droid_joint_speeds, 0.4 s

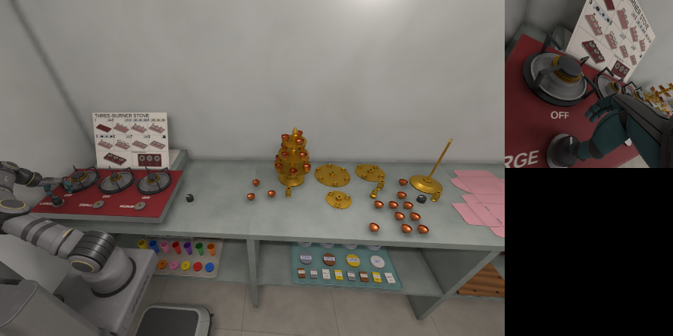R joints 89 -57 120 59 14 83 89, 375 410 983, -4 6 -100, 74 -67 -7, 48, tips 13 9 104, 18 69 105, 4 69 105. Torso joints 531. Base. Camera -296 -562 1678, 78 9 -61, 8 -100 -4

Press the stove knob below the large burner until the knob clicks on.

[-0.01, -0.04, 0.01, 0.03, 0.02, -0.05, 0.02, 0.40, 0.000, 0.000, 0.000, 0.000, 0.000, 0.000, 0.000, 0.000, 0.000, -0.001, 0.000, 0.000, 0.000]
